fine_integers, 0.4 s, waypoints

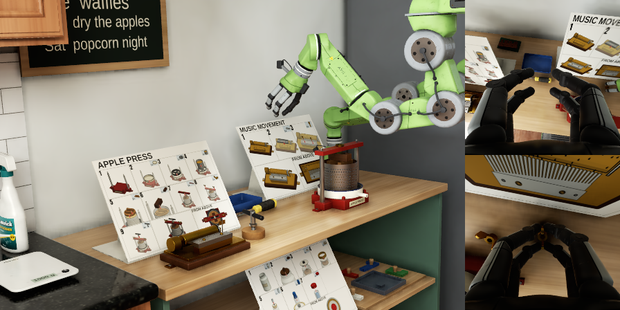R 640 -108 19, 0 0 -100, 19 -98 0, 1, tips 18 -8 147, 18 9 147, -18 9 147, -18 -9 147. L 574 284 355, 62 7 -78, 9 -100 -1, 27, tips 18 22 146, 18 -21 146, -18 -21 146, -18 21 147. Base. Camera -787 1800 592, 71 -68 -19, -70 -72 -4
63963,-10819,1943,31250,2974,18,71,1844,-800,14708,1842,871,14712,-1842,856,14713,-1842,-883,14696,57355,28406,35463,-29226,-1273,-10178,2678,1846,2164,14608,1842,-2115,14639,-1842,-2128,14646,-1842,2129,14686,0,0,0

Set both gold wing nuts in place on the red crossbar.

63955,-10894,2629,31250,2973,16,0,1844,2791,12210,1842,-3979,10713,-1842,-3610,10965,-1842,3592,11006,57348,28407,35469,-29242,-1282,-10180,2649,1846,2206,14597,1842,-2141,14656,-1842,-2163,14659,-1842,2174,14650,-7,7,-1
